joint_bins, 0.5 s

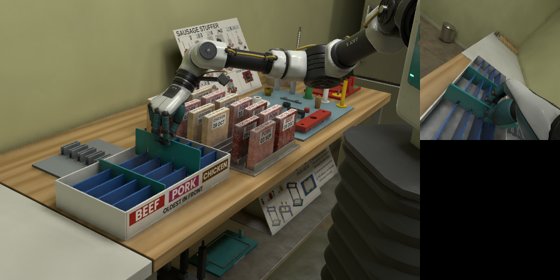R joints 6 56 93 84 -65 -45, 454 -434 119, 9 6 -99, 74 67 10, 0, tips 15 40 124, 24 52 125, 6 54 125, -10 38 59, -22 42 51. Torso joints 448. Base. Camera 579 782 638, -17 -91 -39, -98 16 6

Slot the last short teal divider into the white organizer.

131 110 110 117 128 110 0 128 128 128 128 128 128 128 128 128 128 128 128 128 128 128 128 128 128 128
